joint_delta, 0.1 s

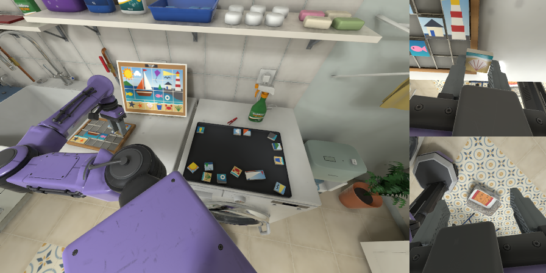R joints 151 -6 -92 81 77 -130 -37, 258 -561 464, 0 0 -100, 0 -100 0, 94. L joints 96 142 85 104 -51 -127 36, 68 655 84, -17 -11 -98, 49 -87 1, 36. Torso joints 748. Base. Head 50 52. Camera 98 57 607, 39 47 -79, 77 -64 0

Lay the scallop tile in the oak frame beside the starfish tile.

R498498499504499504496500 L563516493347429485383490 T502 B500500500 E499500
